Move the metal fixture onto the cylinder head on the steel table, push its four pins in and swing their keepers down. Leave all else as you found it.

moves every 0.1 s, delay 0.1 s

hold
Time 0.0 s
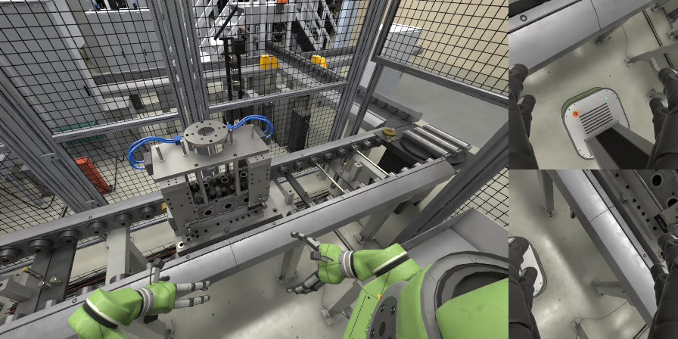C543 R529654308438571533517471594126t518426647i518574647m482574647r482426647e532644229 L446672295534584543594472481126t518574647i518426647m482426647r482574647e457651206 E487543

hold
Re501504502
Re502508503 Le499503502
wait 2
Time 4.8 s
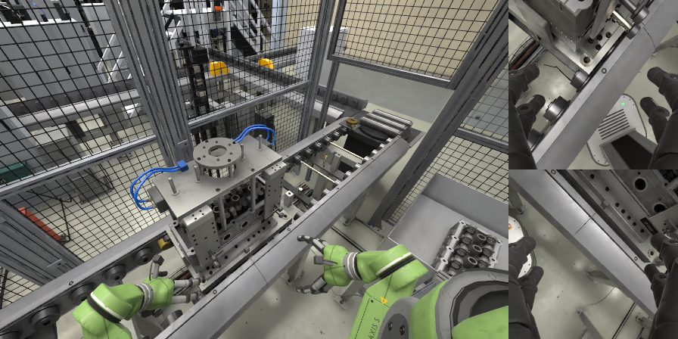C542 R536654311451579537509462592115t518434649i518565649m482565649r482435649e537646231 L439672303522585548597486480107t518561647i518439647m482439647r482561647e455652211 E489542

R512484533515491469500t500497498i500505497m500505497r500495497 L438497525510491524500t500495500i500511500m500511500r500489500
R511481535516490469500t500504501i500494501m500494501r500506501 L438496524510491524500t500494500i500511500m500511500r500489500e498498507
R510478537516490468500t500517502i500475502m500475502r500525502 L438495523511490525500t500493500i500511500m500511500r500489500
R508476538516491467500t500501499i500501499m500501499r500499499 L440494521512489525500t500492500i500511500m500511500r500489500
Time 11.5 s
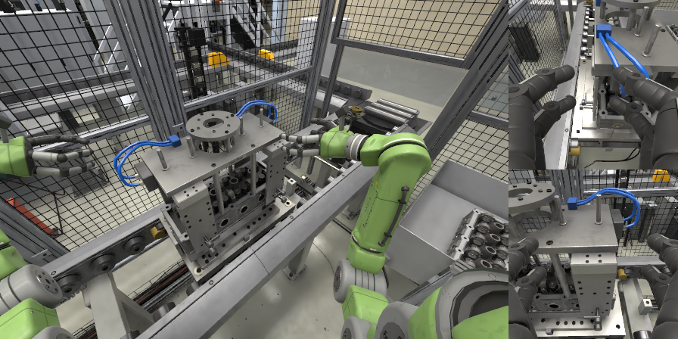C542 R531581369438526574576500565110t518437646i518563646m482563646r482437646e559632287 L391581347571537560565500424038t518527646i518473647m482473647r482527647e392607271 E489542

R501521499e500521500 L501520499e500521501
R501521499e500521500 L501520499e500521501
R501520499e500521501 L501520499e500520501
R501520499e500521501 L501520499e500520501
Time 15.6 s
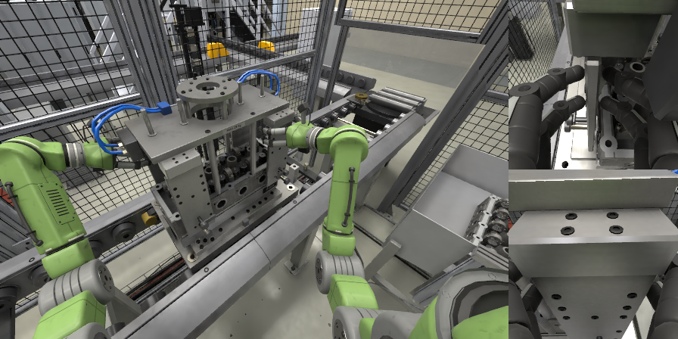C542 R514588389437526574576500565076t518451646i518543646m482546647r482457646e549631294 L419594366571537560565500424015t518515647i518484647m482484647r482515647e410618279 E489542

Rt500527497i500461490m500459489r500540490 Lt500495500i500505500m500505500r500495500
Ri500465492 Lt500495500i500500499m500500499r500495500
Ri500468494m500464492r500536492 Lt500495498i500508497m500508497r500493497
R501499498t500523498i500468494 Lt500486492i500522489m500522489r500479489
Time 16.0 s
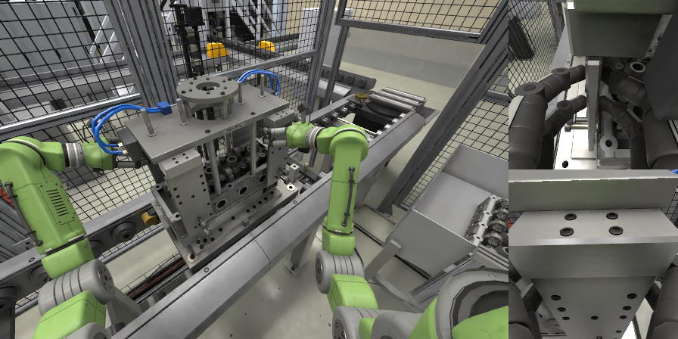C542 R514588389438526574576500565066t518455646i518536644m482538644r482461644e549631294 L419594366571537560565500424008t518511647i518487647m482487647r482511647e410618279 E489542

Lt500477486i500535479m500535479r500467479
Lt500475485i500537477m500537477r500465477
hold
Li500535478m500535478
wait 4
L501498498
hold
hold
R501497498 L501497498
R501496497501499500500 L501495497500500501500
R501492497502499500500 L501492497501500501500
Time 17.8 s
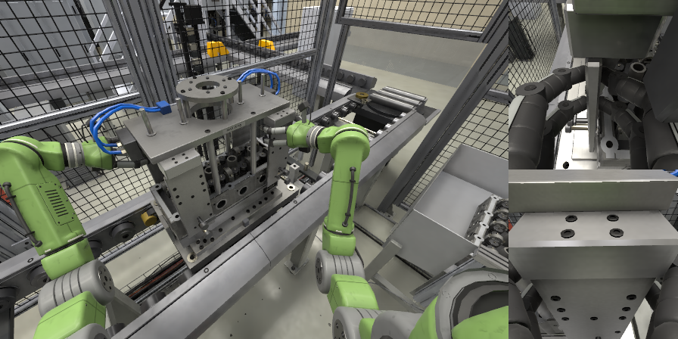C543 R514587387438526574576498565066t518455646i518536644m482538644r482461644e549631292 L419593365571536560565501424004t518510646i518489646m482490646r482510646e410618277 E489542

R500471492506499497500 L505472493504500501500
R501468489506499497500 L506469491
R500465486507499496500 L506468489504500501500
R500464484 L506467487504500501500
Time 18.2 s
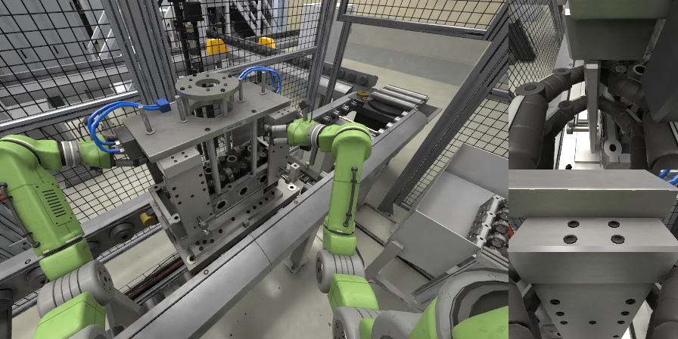C543 R514585386438525575576497564064t518456646i518537644m482537644r482461644e550630289 L420592363571536561565502424004t517509646i518489646m482490646r482510646e411618273 E489542

R500463483508499496500 L506468486504500501500
L505470487
hold
R499472487508499495500
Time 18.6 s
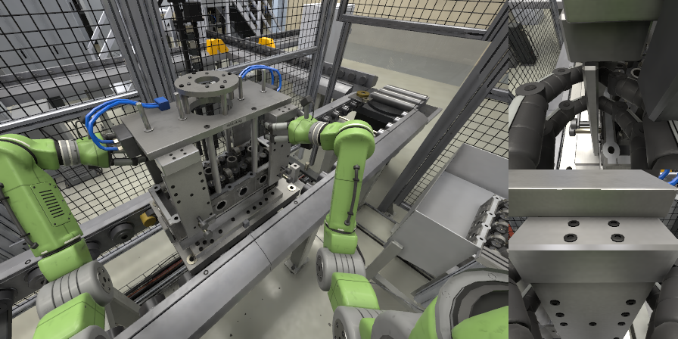C543 R514583385438525575576497564065t518456646i518537644m482537644r482461644e550629290 L420590363571535562565503424004t517509646i518489646m482490646r482511646e410618274 E489542

hold
R499472488 L505475491
R498468486 L506470490
R498462484509499496500 L507464489503500502500
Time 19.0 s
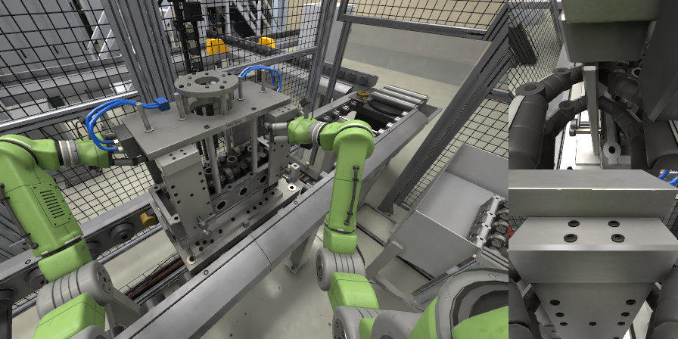C543 R514584385438525574576497564065t518456646i518537644m482537644r482461644e550629290 L420590362571535562565503424004t517509646i518489646m482491646r482511646e410618273 E489542

R498454483 L507456488
R497448482 L507450487503500502500
R497442482510499496500 L507445487503500502500
R497439482510499496500 L508442487503500502500
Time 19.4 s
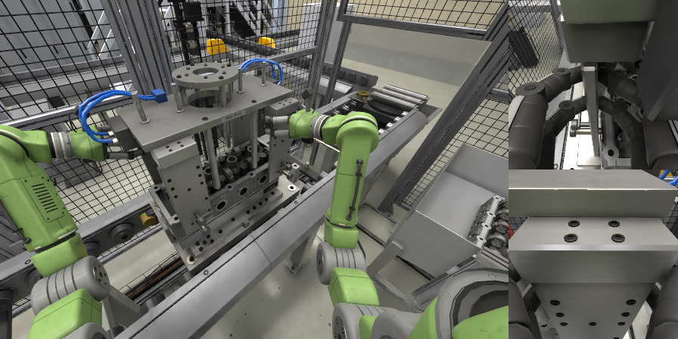C543 R514577384438524575577497564065t518457646i518537644m482537644r482461644e550626292 L420583362571534562565505424004t517509646i518488646m482491646r482511646e409615275 E489542

R497437483 L508440487
R497436484 L508439488
R497436484 L508440489
R497438484 L508441489
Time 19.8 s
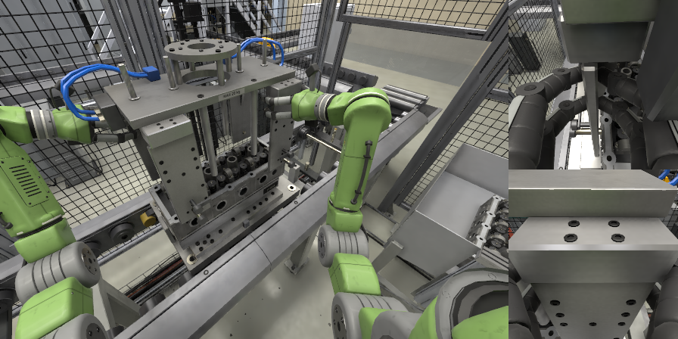C543 R514563384438523575577497564065t518457646i518537644m482537644r482461644e551617299 L420568362571534562565506424004t517509646i518488646m482491646r482511646e406606278 E489542

R497442484 L509445489
R497447483 L509450488
R497454482 L509457487
R497461482 L509463487
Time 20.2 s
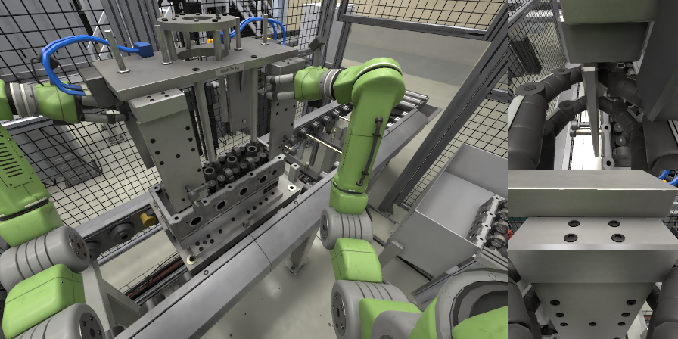C543 R514551384438523575577497564065t518457646i518537644m482537644r482461644e551607304 L420557362571534562565506424004t517509646i518488646m482491646r482511646e404596281 E489542

R497467483
L509474488
hold
hold
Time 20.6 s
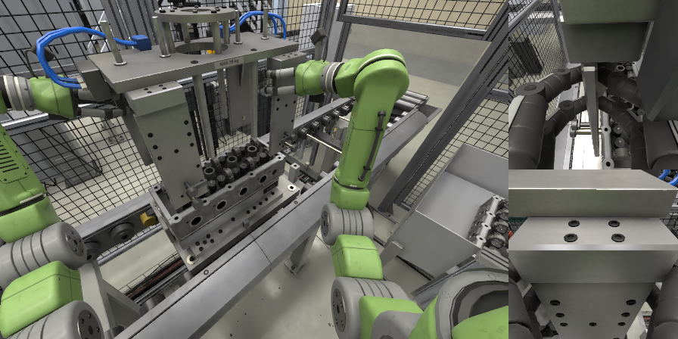C543 R514549385438523575577497564065t518457646i518537644m482537644r482461644e552604305 L420555362571533563565506424004t517509646i518488646m482491646r482511646e403594282 E489542

hold
B500498500
B499493499
B497488498
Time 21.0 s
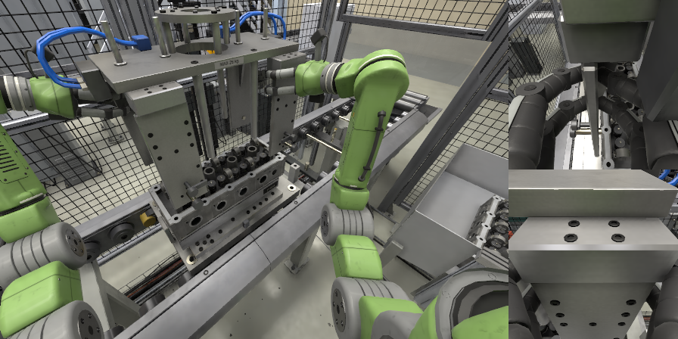C543 R514549384438523575577497564065t518457646i518537644m482537644r482461644e552604305 L420555362571533563565506424004t517509646i518488646m482491646r482511646e404594282 E489542

B496483497
B495478497
B494472496
B493468495
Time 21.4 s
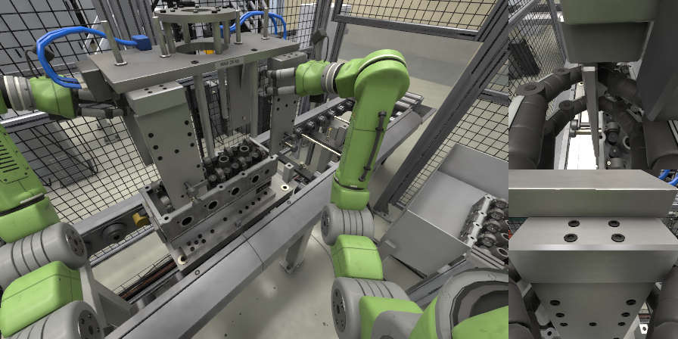C543 R514549384438523575577497564065t518457646i518537644m482537644r482461644e551604305 L420555362571533563565506424004t517509646i518488646m482491646r482511646e403594282 E489542

B492463494
B491459494
B490455494
B489451494
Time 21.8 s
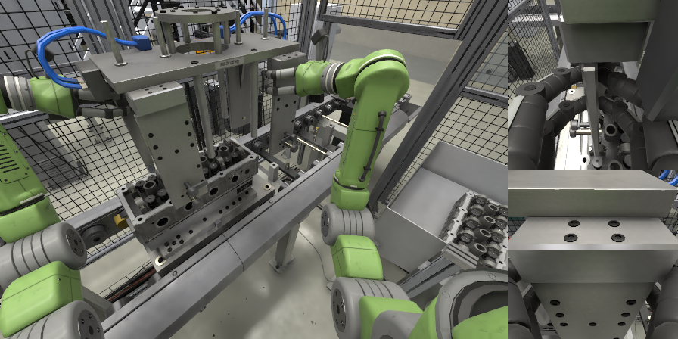C543 R514549384438523575577497564065t518457646i518537644m482537644r482461644e550604305 L420555362571533563565506424004t517509646i518488646m482491646r482511646e402594281 E489542

B488447493
B487444492
B486440491
B485437491
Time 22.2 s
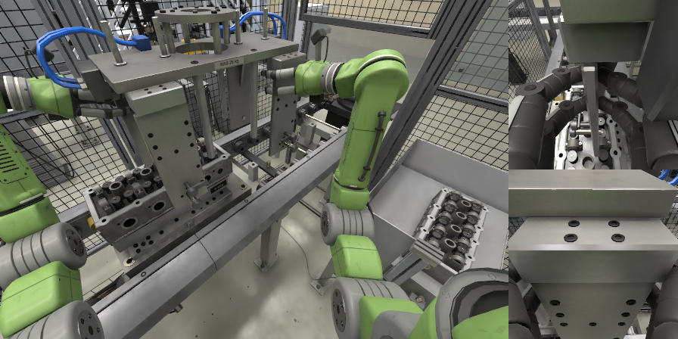C543 R514549384438523575577497564065t518457646i518537644m482537644r482461644e549604305 L420555362571533563565506424004t517509646i518488646m482491646r482511646e401594281 E489542

B485434491
B485432490
B484430490
B483428490
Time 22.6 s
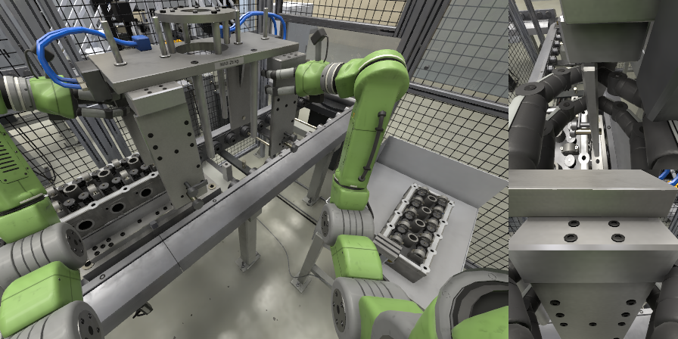C543 R514549384438523575577497564065t518457646i518537644m482537644r482461644e548604305 L420555362571533563565506424004t517509646i518488646m482491646r482511646e400594281 E489542

B483426490
B483426490
B483425489
B483424489
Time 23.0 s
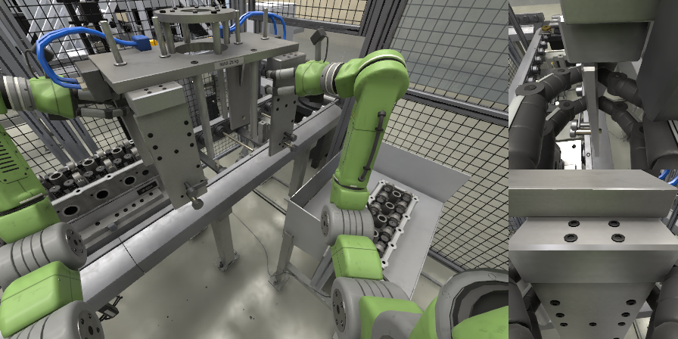C543 R514549384438523575577497564065t518457646i518537644m482537644r482461644e547604305 L420555362571533563565506424004t517509646i518488646m482491646r482511646e399594281 E489542

B483424489
B483425490
B483425490
B483426490
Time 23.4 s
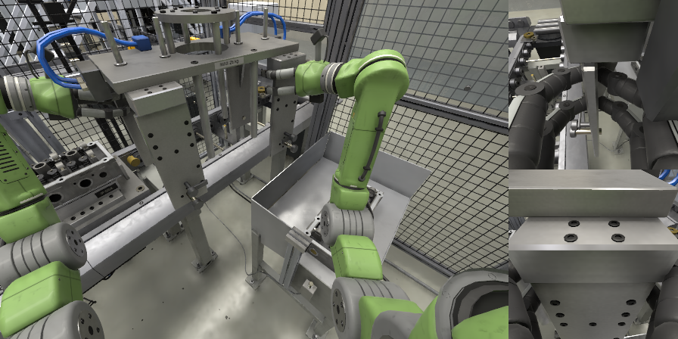C543 R514549384438523575577497564065t518457646i518537644m482537644r482461644e547604305 L420555362570533563565506424004t517509646i518488646m482491646r482511646e399594281 E489542

B483428490
B484430490
B484430490
B485433491
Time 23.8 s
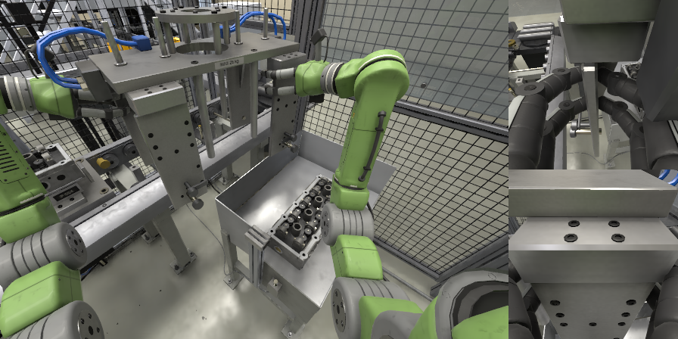C543 R514549384438523575577497564065t518457646i518537644m482537644r482461644e547604305 L420555362570534563565506424004t517509646i518488646m482491646r482511646e399594281 E489542

B485436491
B486439491
B487442492
B488446493
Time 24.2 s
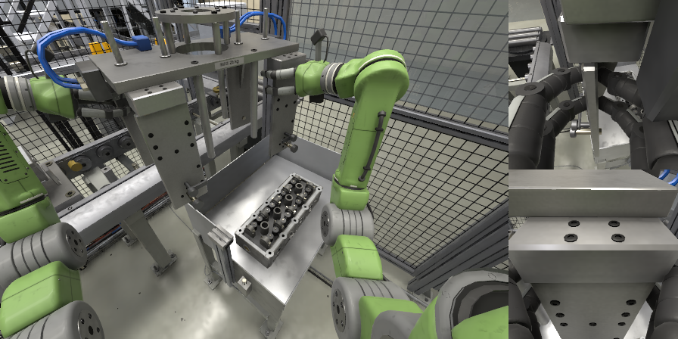C543 R514549384438523575577497564065t518457646i518537644m482537644r482461644e548604305 L420555362570534563565506424004t517509646i518488646m482491646r482511646e400594281 E489542

B489450493
B489454493
B490457494
B491461495
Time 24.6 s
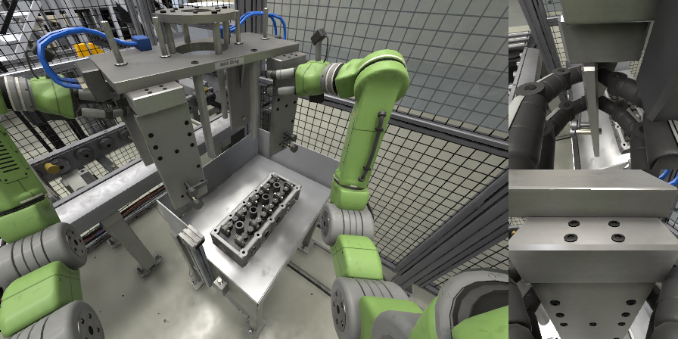C543 R514549384438523575577497564065t518457646i518537644m482537644r482461644e548604305 L420555362570534563565506424004t517509646i518488646m482491646r482511646e400594281 E489542

B493466496
B494472496
B495476497
B496481497
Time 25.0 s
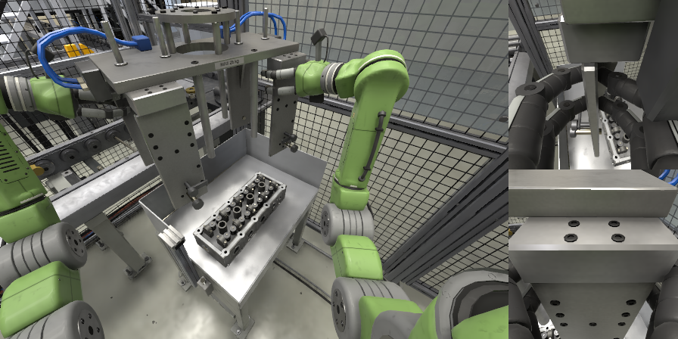C543 R514549385438523575577497564065t518457646i518537644m482537644r482461644e549604305 L420554362570534563565506424004t517509646i518488646m482491646r482511646e401594282 E489542

B497486498
B498491499
hold
hold
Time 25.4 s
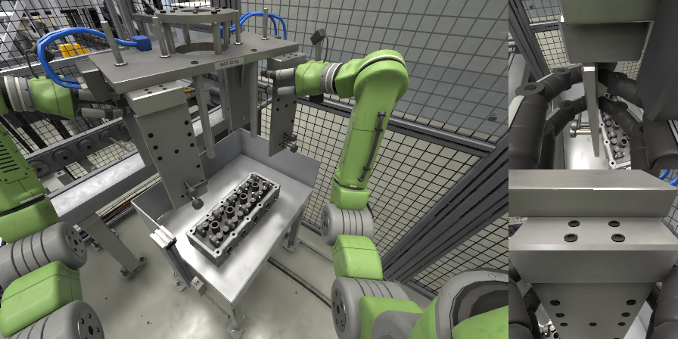C543 R514549385438523575577497564065t518457646i518537644m482537644r482461644e551604305 L420555362570534563565506424004t517509646i518488646m482491646r482511646e402594282 E489542

hold
hold
hold
hold
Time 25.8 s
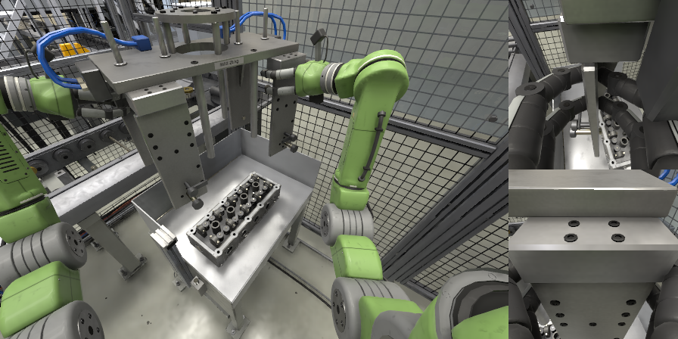C543 R514549384438523575577497564065t518457646i518537644m482537644r482461644e552604305 L420555362571533563565506424004t517509646i518488646m482491646r482511646e404594282 E489542

hold
hold
R499475483 L509478487
R500479485 L508483487
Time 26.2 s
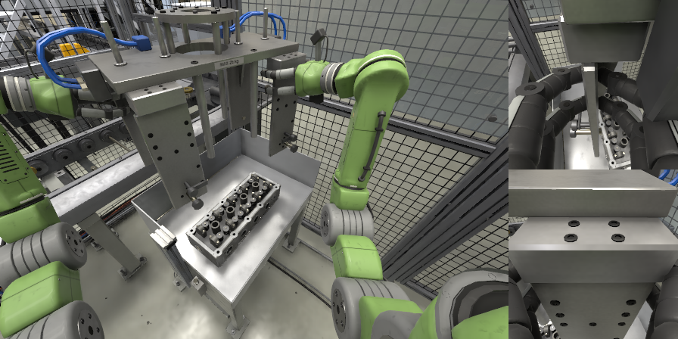C543 R514549384438523575577497564065t518457646i518537644m482537644r482461644e551604305 L420555362570533563565506424004t517509646i518488646m482491646r482511646e403594282 E489542

R501487489508498495500 L508490488501498502500
R502494492508497495500 L509497488
R503503495508496496500 L511505488501497502500
R504508497508496496500 L512511489501496501500
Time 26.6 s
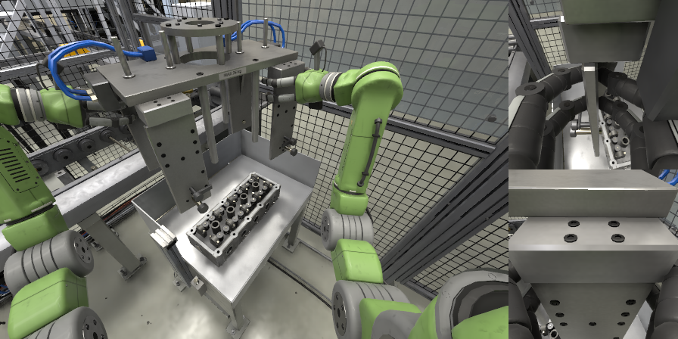C543 R515555387436523574575496566065t518457646i518537644m482537644r482461644e552608304 L421561362569533564566506425004t517509646i518488646m482491646r482511646e405599281 E489542

R505514499508495495500 L512515489501496501500
R505517500508495496500 L512519489501496502500
R506521501508495496500 L512523488501496502500
R506522502509494496500 L512526489501496501500
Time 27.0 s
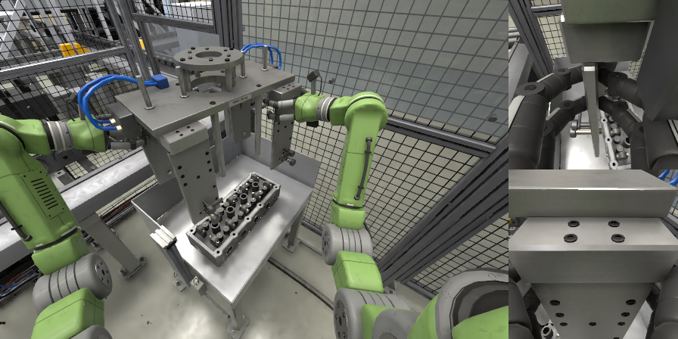C543 R516572392432522570571497570064t518457646i518537644m482537644r482461644e553617299 L424578362565533568571507430004t517509646i518489646m482491646r482511646e411613275 E489542

R506523503509494495500 L511530489500495501500
R506525504508495495500 L510531490500495500500
R506524504508495495500 L509532491500496500500
R506523504508495495500 L509531491500496500500
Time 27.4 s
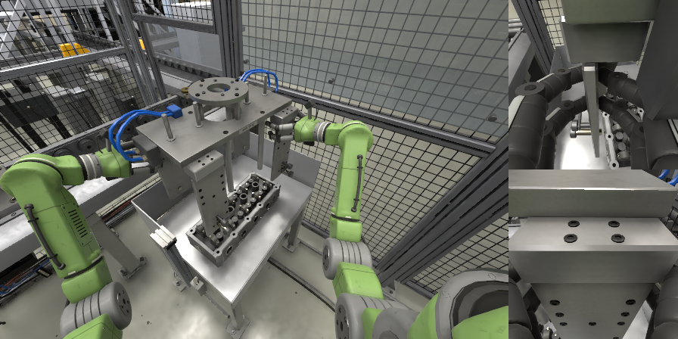C543 R518594398427521565566497575065t518457646i518537644m482537644r482461644e554626294 L428598362560533573575508434004t517509646i518489646m482491646r482511646e419628267 E489542

R506519503509495495500 L508528490500496500500
R505516502509495495500 L507525490500496500500
R504511500509496495500 L506520491500496500500
R503506499510496495500 L506516491
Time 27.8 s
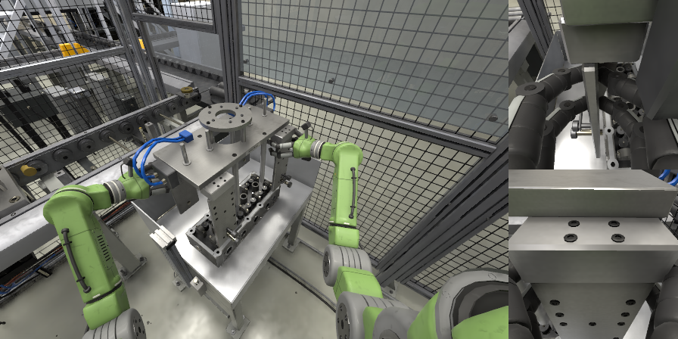C543 R519614403424522561562498578065t518457646i518537644m482537644r482461644e555630292 L431619362556533576578508438004t517509646i518489646m482491645r482512647e427638256 E489542

R501500497 L505510492500498500500
R500495495 L503505492500498500500
R500486494 L502497492
R499480493 L501490493
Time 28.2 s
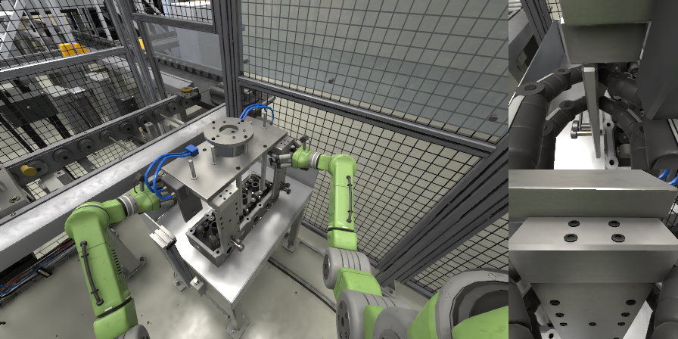C543 R520628405423522560561498580065t518457646i518537644m482537644r482461644e555632291 L433631362554533577580508440004t517509646i518489646m482491645r482512647e432643250 E489542

L500483493
hold
hold
R500468493
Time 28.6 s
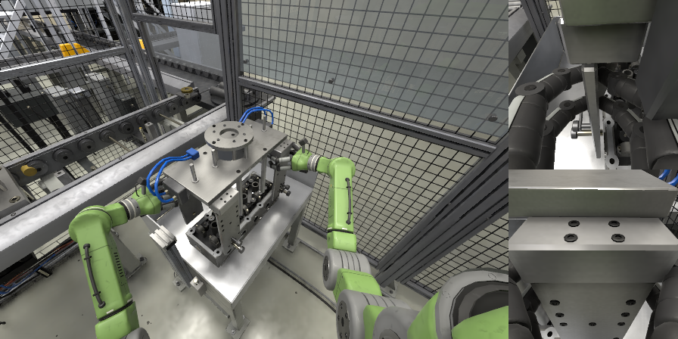C543 R520630405423522559560498580065t518457646i518537644m482537644r482461644e555633290 L433634362554533577580509440004t517509646i518488646m482491645r482512647e433644249 E489542

hold
R500470494 L501480494
R499473494 L500484494500499499500
R498478494510498495500 L499490493
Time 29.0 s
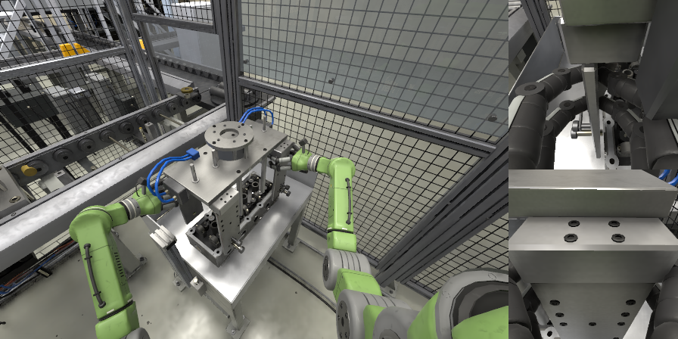C543 R520630405423522560561498580065t518457646i518537644m482537644r482461644e555633290 L433634362554533577580509440004t517509646i518489646m482491645r482512647e433644249 E489542

R497483495 L499496493500499499500
R497488496510498494500 L499501494
R497490496 L498504495500499499500
R497492495 L499505495
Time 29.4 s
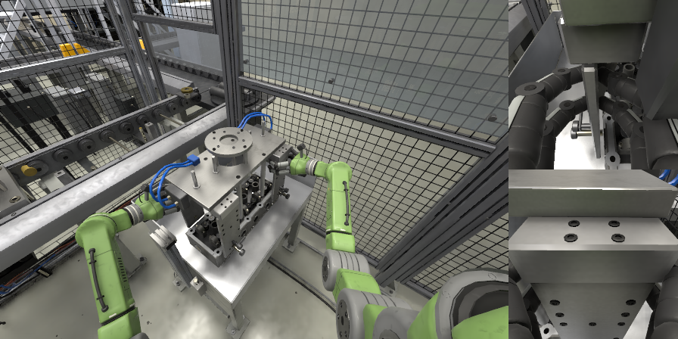C543 R519637406422522559560497580065t518457646i518537644m482537644r482461644e555634290 L432642362554532577580508440004t517509646i518488646m482491645r482512647e434645247 E489542

R498492494 L500503494
R500490494 L501500494
R500487494 L501496494
R500481495 L501491495
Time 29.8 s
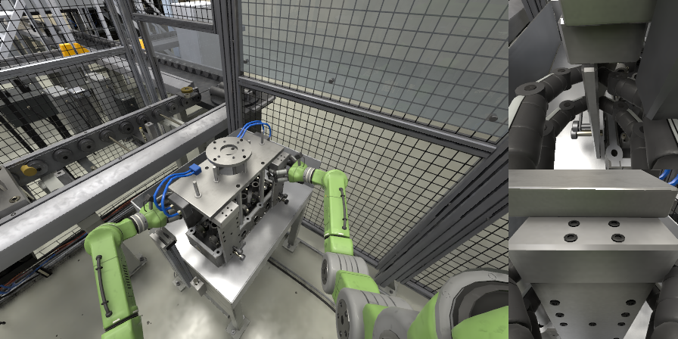C543 R519647405422523559560497580065t518457646i518537644m482537644r482461644e554635289 L432652362555532577580507441004t517509646i518488646m482491645r482512647e435647244 E489542

R499478495 L500487495
R499476496 L500485495
R499478495 L500485495
R500483494508499496500 L500489494499499499500
